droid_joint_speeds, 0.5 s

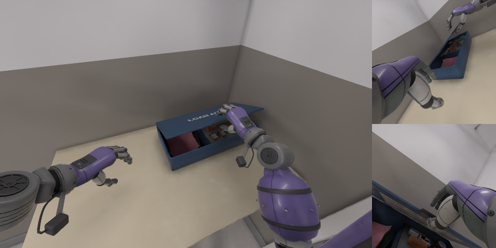R joints 19 7 24 128 -135 39 152, 512 -298 965, 78 4 -62, 62 4 78, 30, tips 14 24 124, 21 69 125, 4 69 125, -13 70 122. L joints 141 51 -144 130 -12 -23 106, 450 79 922, 23 -25 -94, -63 70 -34, 50, tips 15 -14 124, 21 -79 125, 4 -79 125, -13 -79 122. Torso joints 420. Base. Head -20 41. Camera 169 -29 1309, 70 -26 -66, -34 -94 0

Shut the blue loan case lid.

[-0.23, 0.06, -0.07, -0.12, 0.35, -0.41, -0.32, 0.71, 0.002, -0.001, 0.000, 0.000, 0.000, 0.000, 0.000, 0.000, 0.000, 0.000, 0.000, 0.000, 0.00, 0.00, 0.00, 0.00, 0.00, 0.00, 0.00, 0.48, 0.000, 0.000, 0.000, 0.000, 0.000, 0.000, 0.000, 0.000, 0.000, 0.000, 0.000, 0.000, 0.000, 0.000, 0.000, 0.000, 0.00, 0.00]
